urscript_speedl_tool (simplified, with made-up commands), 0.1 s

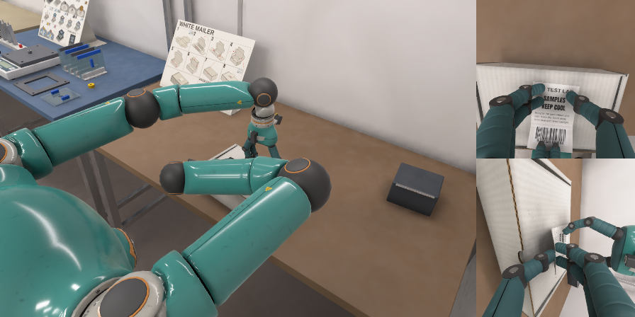R 9 622 742, 59 50 64, 32 -87 38, 0, tips 0 -7 144, 12 6 147, -12 5 145. L 77 631 804, 5 100 6, 74 1 -67, 32, tips 0 25 145, 12 -24 146, -12 -25 146. Base. Camera 1577, 1 60 80, 100 -1 0

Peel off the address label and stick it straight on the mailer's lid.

right: speedl(in_tool([-0.001, 0.012, 0.006, 0.33, 0.02, 0.03]), a=5)
right: rq_move(255)
right: set_thumb([0.000, -0.019, 0.011])
right: set_index([0.000, 0.013, 0.012])
right: set_middle([0.000, 0.014, 0.009])
left: speedl(in_tool([0.000, 0.000, 0.000, 0.00, 0.00, 0.00]), a=5)
left: rq_move(188)
left: set_thumb([0.000, 0.000, 0.000])
left: set_index([0.000, 0.000, 0.000])
left: set_middle([0.000, 0.000, 0.000])
set_base([0.000, 0.000, 0.00])
